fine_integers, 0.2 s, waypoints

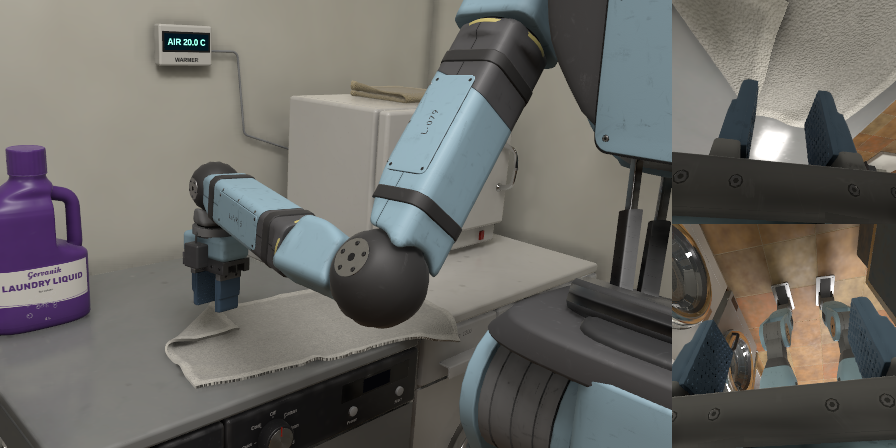R 589 34 1031, 0 0 -100, 0 -100 0, 94. L -164 653 926, -4 -6 -100, 14 -99 5, 40. Camera -694 -201 1328, 65 72 -27, 75 -66 5
58874,3355,103065,31414,-13,-1,9400,-16398,65286,92640,30747,2195,-687,3996

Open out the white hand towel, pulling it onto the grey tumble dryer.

58878,3348,103052,31415,-13,-4,9400,-15003,65767,92073,30462,4480,-463,3996
